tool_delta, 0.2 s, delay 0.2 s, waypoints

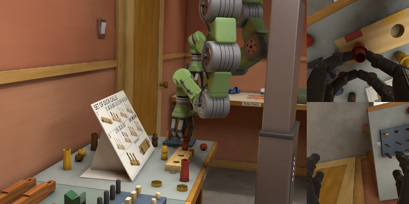R 221 237 1944, 0 100 0, -42 0 -91, 126, tips 18 -74 147, 18 74 147, -18 74 147, -18 -74 147. L 134 403 1605, 1 100 2, -65 3 -76, 14, tips 18 18 147, 18 -12 143, -18 -6 142, -18 6 142. Base. Camera 1301, 0 15 99, 100 -3 0

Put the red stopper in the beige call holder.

R499500500 L503503524500500500486t500477489i500525488m500519489r500481489 B500500500
